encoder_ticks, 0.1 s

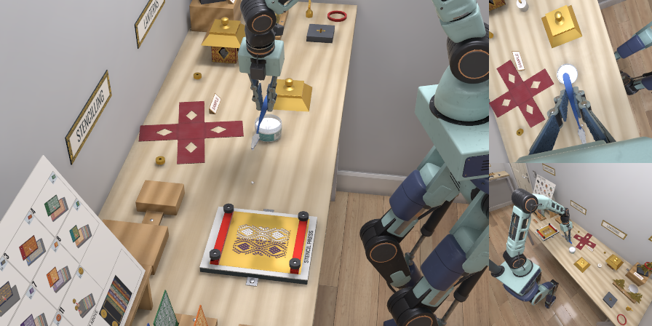R joints 17 26 8 107 -22 52 -63, 465 -152 140, -9 -22 -97, -92 39 -1, 14. Torso joints 357. Base. Camera 739 1319 1157, -11 -77 -63, -99 17 -3
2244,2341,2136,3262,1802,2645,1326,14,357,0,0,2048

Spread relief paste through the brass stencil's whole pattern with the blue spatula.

2199,2368,2154,3238,1824,2653,1383,6,357,0,0,2048
